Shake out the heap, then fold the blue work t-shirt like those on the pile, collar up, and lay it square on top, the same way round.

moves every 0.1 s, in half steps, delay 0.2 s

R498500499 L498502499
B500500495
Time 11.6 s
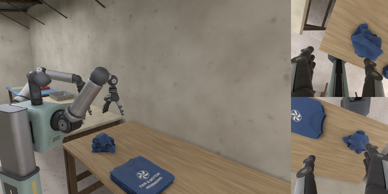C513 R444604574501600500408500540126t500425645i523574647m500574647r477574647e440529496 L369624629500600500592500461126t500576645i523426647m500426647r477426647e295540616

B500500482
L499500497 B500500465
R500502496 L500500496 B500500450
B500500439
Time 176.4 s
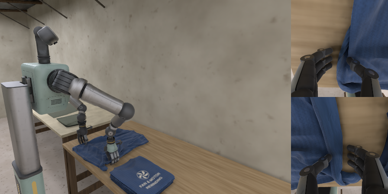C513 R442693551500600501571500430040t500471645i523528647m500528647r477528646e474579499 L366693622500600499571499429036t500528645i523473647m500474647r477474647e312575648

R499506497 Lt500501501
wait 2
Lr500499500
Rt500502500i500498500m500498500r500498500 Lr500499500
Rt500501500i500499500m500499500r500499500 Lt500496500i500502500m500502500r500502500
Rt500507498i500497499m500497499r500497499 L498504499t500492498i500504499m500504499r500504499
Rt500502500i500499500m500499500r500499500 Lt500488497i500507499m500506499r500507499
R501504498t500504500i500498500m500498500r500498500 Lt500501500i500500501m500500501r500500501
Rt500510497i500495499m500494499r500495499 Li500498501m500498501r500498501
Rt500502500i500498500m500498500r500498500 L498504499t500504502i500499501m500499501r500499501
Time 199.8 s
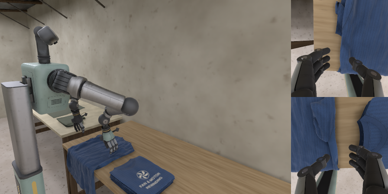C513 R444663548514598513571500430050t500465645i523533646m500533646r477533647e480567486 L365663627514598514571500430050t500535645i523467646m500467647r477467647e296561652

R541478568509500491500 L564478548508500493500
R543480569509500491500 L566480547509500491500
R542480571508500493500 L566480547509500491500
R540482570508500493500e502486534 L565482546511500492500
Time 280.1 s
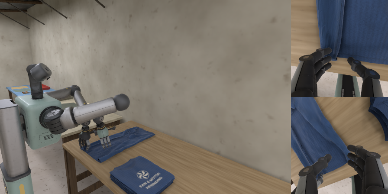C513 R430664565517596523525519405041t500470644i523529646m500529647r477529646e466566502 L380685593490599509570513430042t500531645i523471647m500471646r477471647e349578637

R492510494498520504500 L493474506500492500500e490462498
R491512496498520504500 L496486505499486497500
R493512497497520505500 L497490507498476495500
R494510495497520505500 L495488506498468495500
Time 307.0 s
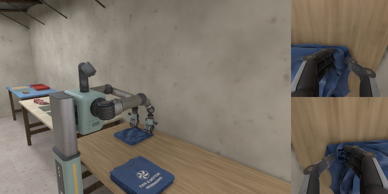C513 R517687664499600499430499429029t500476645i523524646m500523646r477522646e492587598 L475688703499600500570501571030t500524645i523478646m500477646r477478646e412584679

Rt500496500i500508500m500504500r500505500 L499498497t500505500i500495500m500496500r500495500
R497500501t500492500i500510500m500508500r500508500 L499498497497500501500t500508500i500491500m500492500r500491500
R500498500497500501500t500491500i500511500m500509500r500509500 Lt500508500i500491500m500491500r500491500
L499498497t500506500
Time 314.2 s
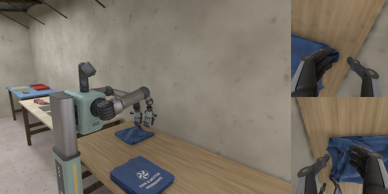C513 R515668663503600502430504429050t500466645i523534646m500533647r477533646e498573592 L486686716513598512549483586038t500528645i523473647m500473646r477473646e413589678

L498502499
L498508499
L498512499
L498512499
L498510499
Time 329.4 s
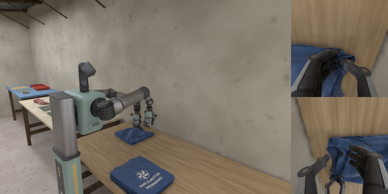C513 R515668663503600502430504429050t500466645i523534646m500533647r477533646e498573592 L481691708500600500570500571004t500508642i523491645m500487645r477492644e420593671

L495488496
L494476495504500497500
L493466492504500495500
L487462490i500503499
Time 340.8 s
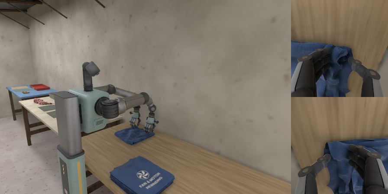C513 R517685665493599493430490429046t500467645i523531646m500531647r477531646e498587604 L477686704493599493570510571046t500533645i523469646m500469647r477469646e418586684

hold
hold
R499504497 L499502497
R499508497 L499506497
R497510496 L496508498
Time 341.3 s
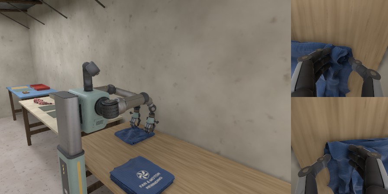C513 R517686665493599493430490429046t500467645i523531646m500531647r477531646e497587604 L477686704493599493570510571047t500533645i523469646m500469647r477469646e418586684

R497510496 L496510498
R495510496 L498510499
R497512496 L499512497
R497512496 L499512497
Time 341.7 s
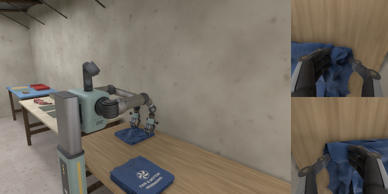C513 R517688664493599493430490429046t500467645i523531646m500531647r477531646e498588604 L477688704493599493570510571047t500533645i523469646m500469647r477469646e418587684

R497512496498500499500 L496512498
R495514496 L496512498
R495514497 L496510498498500499500i500499501
R497512496 L499510497
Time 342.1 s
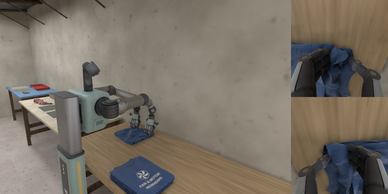C513 R517690664493599492430489429046t500467645i523531646m500531647r477532646e497590604 L477690704493599493570510571047t500533645i523469646m500469646r477469646e418588683

Rt500499501
hold
Rm500501500 L498504499i500499500m500499501
Rt500498501
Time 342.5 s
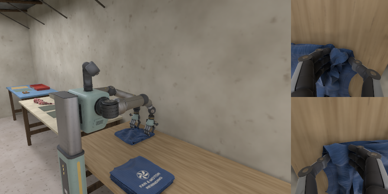C513 R517691664493599492430490429046t500468645i523531646m500531646r477532646e497590604 L477691704493599492570511571046t500533645i523469647m500469647r477469647e419589683

Lm500498501r500500501
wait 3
Li500498500r500499500
Lm500498500
Rt500497500
hold
hold
Rt500497501
L498504499499500502500
R497508496501500503500 L498506499498500504500
Rt500497501 L501508498497500505500
R497510496499500502500m500501501 L500508500497500505500
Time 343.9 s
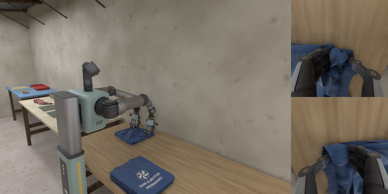C513 R517691664493599492430490429046t500467645i523531646m500531646r477532646e497590604 L476691704492599491570512570047t500533645i523468646m500468646r477468647e420590682

Ri500501501 L498508499498500504500
Li500500501
R497508496t500496501 Lr500500499
Rt500497501i500499500m500499500 Lr500501499
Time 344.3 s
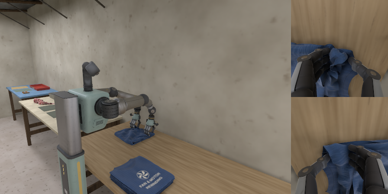C513 R517691664493599493430490430046t500467645i523532647m500531647r477532646e497590604 L477691704489599490570515570047t500532645i523468646m500468646r477468647e423592679

R497510496t500499500 L495510496499500502500t500498500i500503500m500503500r500503500
R495510496496500503500t500508499i500495499m500495499r500496500 L494508495496500503500t500492499i500505499m500504500r500504500
R494508493t500516496i500491498m500491498r500492499 L494508495496500505500t500484496i500509498m500508499r500508499
R494508493496500505500t500522494i500488497m500488497r500488498 L494508495t500478493i500512497m500511498r500512498
R494508493t500519494i500488497m500488497r500489497 L494508493496500503500t500481494i500512498m500512498r500512498
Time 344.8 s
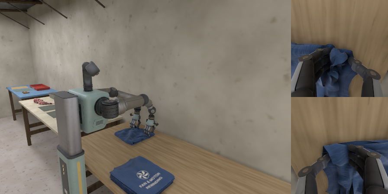C513 R516691664492599492430489430041t500470644i523529647m500529646r477530646e496591604 L476691703488599488569517570041t500529644i523471647m500470646r477470646e425593677

R494506493496500503500t500515495i500490498m500490498r500490498 L494504495496500503500t500486496i500511498m500511498r500510498
R496506494496500503500t500510497i500492499m500491499r500492499 L495506496498500504500t500490497i500509498m500510498r500509498
R495506496t500507499i500494499m500492499r500494499 L495506496498500504500t500493499i500508499
R496508494499500502500t500506499i500494499m500492499r500494499 L495506496496500503500t500492498i500507499m500509499r500508499
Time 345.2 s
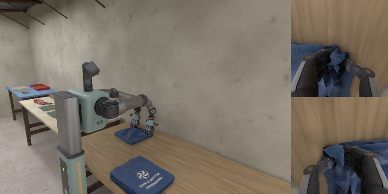C513 R515691663490599490430485430011t500489639i523517644m500518644r477518644e494592606 L475692702486598486569520570014t500511640i523481645m500480645r477481645e426594675

R496508494498500504500i500495500m500492499 L494508495496500503500i500507499
R496508494496500503500t500506499i500494500m500491499r500495500 L494508495498502504500t500490496i500507498m500510498r500507498
R496508494496500503500t500507498r500495499 L494508495498502504500i500507498r500507498
R496508494t500508497i500494499m500491498r500495499 L494510495496500503500t500489496i500507498m500510497r500507498
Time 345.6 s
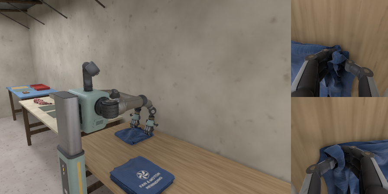C513 R515692662487599488431483430005t500492639i523513644m500515645r477513644e493593607 L475692702484597484568523569011t500511641i523485645m500482645r477485645e429595672

R494510495497500501500t500509497i500494499m500490498r500494499 L494508495
L494508495499500502500r500507498
R497508496t500510496i500494498 Lt500489495
Rm500490497r500495499 Li500506498m500510497r500507498
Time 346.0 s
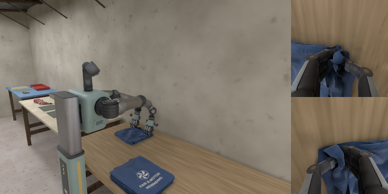C513 R514691662486598486431481430004t500492640i523510644m500514645r477510644e491594608 L474692701482597482568525569010t500510641i523487644m500483646r477486645e429596671

Rt500511496i500494498m500489497 L497508496t500488495
Rr500495498
Rt500511495i500493498 Lm500511497
Rt500512495m500488496r500494498 Lr500508498
hold
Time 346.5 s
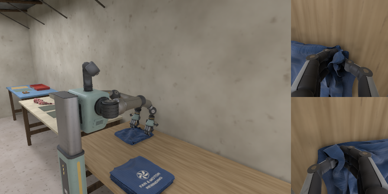C513 R514691662486598486431481430004t500493641i523510645m500514646r477508644e491594608 L474692701482597482568525569010t500510641i523488644m500483646r477486645e430596671

Li500507499
Ri500492497
Rt500512494m500487496 Li500507498
Lr500508497
Lt500487494m500512496
R495508496
R494506495
R494504493503500499500
R494502493
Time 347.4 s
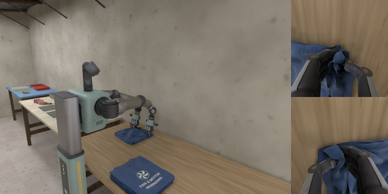C513 R514691661486598486431481430003t500493641i523509645m500514646r477507644e492593607 L474692701482597482568525569009t500510641i523488645m500483646r477486645e430596671

R494498493501500498500
R495496496502500496500t500513494r500497499
R495494496504500497500t500509496i500496498m500490496r500499500
R497492496504500497500t500498500i500504500m500497498r500507501
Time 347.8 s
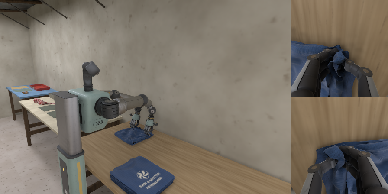C513 R513690661488599488431483430003t500493641i523508645m500514647r477505643e496590605 L474692701482597482568526569009t500510641i523488645m500483646r477486645e430596671

R498494499504498497500t500488503i500511502m500505500r500514503
R499496502503496499500t500485503i500511502m500506500r500514503
R501496503503494499500t500485503i500509501m500507500r500511502
R503496504504494497500t500495502i500501501m500501500r500502501
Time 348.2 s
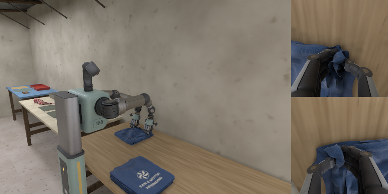C513 R513689661490599490431485429015t500485643i523516646m500517647r477516646e499588602 L474692701482597482568525569009t500510641i523488645m500483646r477486645e430596671

R503498504503496499500t500496501i500502500m500502500r500503500
R503500504503496499500t500495500i500505500m500504500r500505500
R502502505501494498500t500492500i500509500m500508500r500509500
R504500506500494500500t500490500i500511500m500510500r500511500
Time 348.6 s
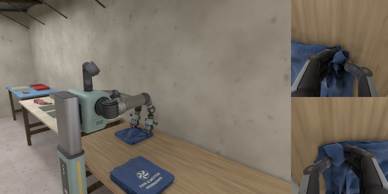C513 R514688662491599491434488426026t500477645i523521647m500521647r477521646e500587602 L474692701482597482568525569009t500510641i523488645m500483646r477486645e430596671

R503500508t500489500i500511500m500511500r500511500
R503502508502496501500i500508500r500508500
R502502505
R503502504500498500500t500497500
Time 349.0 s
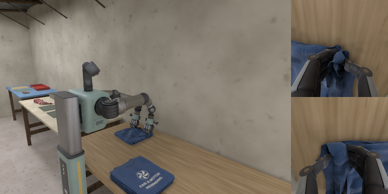C513 R515688664491599491437488424048t500466645i523533647m500533647r477533646e497588604 L474692701482597482568526569009t500510641i523488645m500483646r477486645e430596671

R501502503
hold
hold
hold
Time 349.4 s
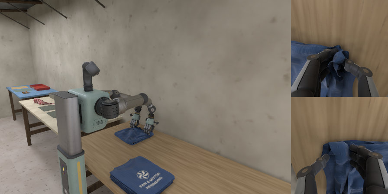C513 R515688664491599491437488423053t500464645i523535647m500534647r477534646e496589605 L474692701482597482568526569009t500510641i523488645m500483646r477486645e430596671

R503502499
R506504501498502499500
R504508500
R502512501499504502500
R502512501
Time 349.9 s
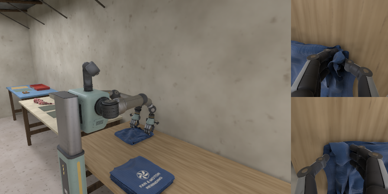C513 R516689665491599490437487424053t500464645i523535647m500534647r477535646e494590606 L474692701482597482568526569009t500510641i523488645m500483646r477486645e430596671

R500512500500502500500
R498512499
R499510497
R499506497
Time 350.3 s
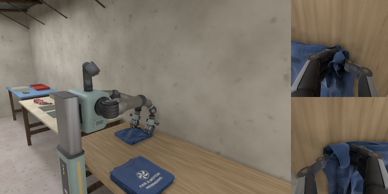C513 R517691665490599491435486425053t500464645i523535647m500535647r477535646e492593607 L474692701482597482568525569009t500510641i523488645m500483646r477486645e430596671

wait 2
Rt500499500
hold
R499508497497500501500
hold
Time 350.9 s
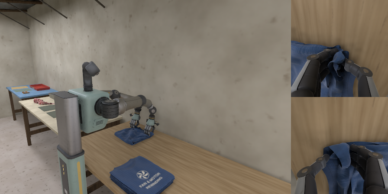C513 R517691665491599491435487425053t500464645i523535647m500535647r477535646e492593607 L474692701482597482568525569009t500510641i523488645m500483646r477486645e430596671

R497510496t500498500
hold
hold
Rt500500501i500498500m500498500r500498500
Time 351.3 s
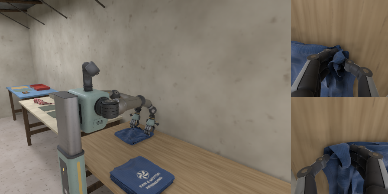C513 R517691665490599490435486425053t500465644i523535647m500535647r477535646e491594608 L474692701482597482568525569009t500510641i523488645m500483646r477486645e430596671

R496508494497502501500t500504500
R494508493496502503500t500512498i500493499m500493499r500494499
R493508492496502503500t500520495i500489498m500489498r500490498
R495508491496502503500t500521495i500488498m500488498r500488498
R495506491496502503500t500517495i500488498m500488498r500489498
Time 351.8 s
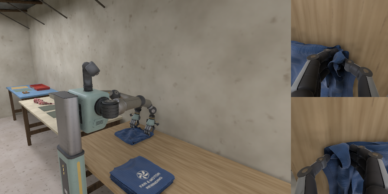C513 R517691665490599489435485426044t500471643i523532646m500532646r477531646e490595609 L474692701482597482568525569009t500510641i523488645m500483646r477486645e430596671

R496506494496502503500t500512497i500489499m500488499r500490499
R495508496496502503500i500491499r500492499
R495508496497502501500t500503500r500495500
R496510494497502501500t500501502i500496500
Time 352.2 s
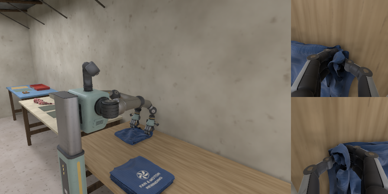C513 R516692664487598487434482427017t500488639i523521645m500523645r477519644e487596610 L474692701482597482568525569009t500510641i523488645m500483646r477486645e430596671

R496510494497502501500t500502501i500496500m500493499r500497500
R496508494497502501500t500503500i500496500m500493499r500497500
R493508492496504503500t500507498i500494499m500491499r500495500
Rt500511496i500492498m500490498r500493499
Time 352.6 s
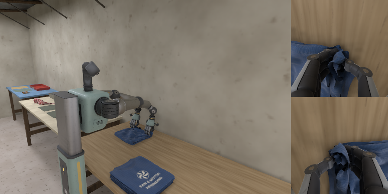C513 R515692663486598485433479429015t500487641i523518645m500520645r477516644e486597610 L474692701482597482568525569009t500510641i523488645m500483646r477486645e430596671

Rt500511496m500490498
Rt500509497m500491498
Rt500506498i500496499m500492498r500497499
Rt500504499i500497500m500494499r500499500
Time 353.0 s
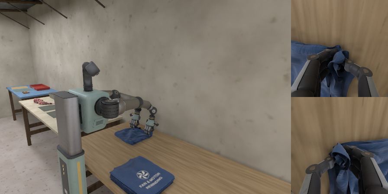C513 R515691662485598484432478430012t500489642i523515645m500518646r477513645e486598610 L474692701482597482568525569009t500510641i523488645m500483646r477486645e430596671

Rt500501500i500499500m500495499r500500501
Rt500503500i500498500r500499500e511490496
Rt500509497i500494499m500491498r500495499
Rt500514494i500492497m500488497r500493497
Rt500514494i500491497r500492497
Rm500488497
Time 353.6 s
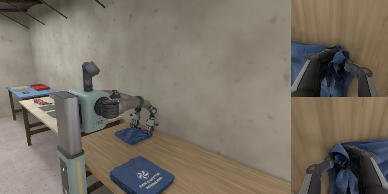C513 R515691663485598484432478430010t500490642i523514645m500518646r477512645e487595610 L474692701482597482568525569009t500510641i523488645m500483646r477486645e430596671

Rt500513494
Rm500487496
Ri500492497
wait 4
R496506494501500498500 L495506496501500498500
R494500493504500497500 L494498495504500497500
R493490490504502495500 L493486492505500494500e455456554
R491478487504502495500t500514494r500494498 L493474490509500491500e444448562
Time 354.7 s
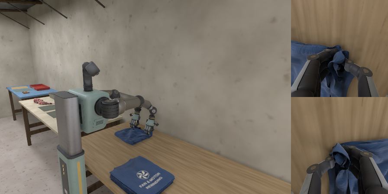C513 R514691662485598485432479430009t500490642i523513645m500517646r477511645e490593609 L474691701483597483568524569009t500510641i523489645m500483646r477487645e428594674

R487466485504500495500e545464470 L493462488507498490500
R485464484504500497500i500493498r500494498 L491462487
R487464485504500497500i500492498m500487496 L490464489502500496500r500508497
R489464486 L488464488
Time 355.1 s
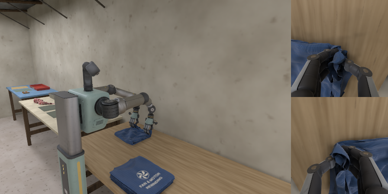C513 R512685660488599488431483430008t500491642i523512645m500517646r477510645e499585602 L472684700488599488569517570008t500510641i523489645m500483646r477487645e417584685

R487464485t500514493r500494498 L484464486
R485464484501500498500r500493498 L483464483502500501500
R487464485 L485466484503500499500e481466509
R487466485 L485466484e479462508
